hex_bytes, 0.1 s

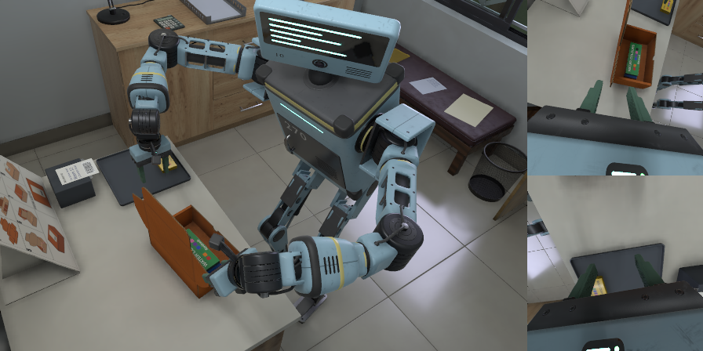R -269 981 953, 1 100 0, -80 1 -60, 68. L -42 854 531, -44 77 46, 73 0 69, 44. Base. Camera 1081, 5 71 70, 100 -8 0

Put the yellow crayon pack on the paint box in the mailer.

71A75D84D7FF80081A62C80080080080080080099B800800800
